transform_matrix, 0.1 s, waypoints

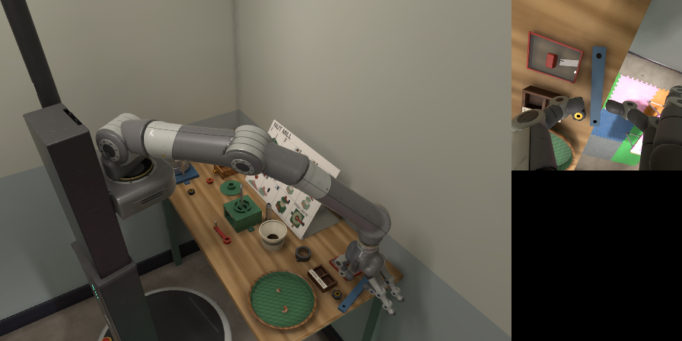R 470 -584 848, 0 0 -100, 11 -99 0, 34, tips 0 -32 160, 30 122 159, 0 24 160, -30 125 157. Camera -253 -948 1863, 52 61 -60, 76 -65 -1
matrix: 0.994 0.113 0.000 0.470 0.113 -0.994 0.000 -0.584 0.000 0.000 -1.000 0.848; gripper: 0.034; thumb: 0.000 -0.032 0.160; index: 0.030 0.122 0.159; middle: 0.000 0.024 0.160; ring: -0.030 0.125 0.157

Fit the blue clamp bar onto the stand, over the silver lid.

matrix: 0.994 0.113 0.000 0.469 0.113 -0.994 0.000 -0.583 0.000 0.000 -1.000 0.833; gripper: 0.030; thumb: 0.000 -0.028 0.158; index: 0.030 0.126 0.156; middle: 0.000 0.026 0.159; ring: -0.030 0.124 0.158
